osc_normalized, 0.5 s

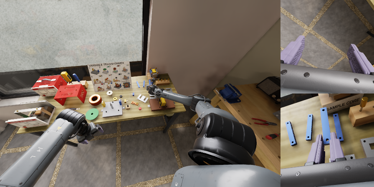R 472 -705 928, 43 -69 -59, -85 -53 0, 16. L 533 -39 1030, 0 -1 -100, -33 -94 1, 94. Base. Head -58 52. Camera 200 -64 1670, 33 -52 -79, -85 -53 0

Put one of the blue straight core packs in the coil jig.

[-0.580, 0.196, 0.284, -0.001, -0.002, 0.073, 0.99, 0.000, 0.000, 0.000, 0.000, 0.000, 0.000, -1.00, 0.000, 0.000, 0.000, 0.000, 0.000]
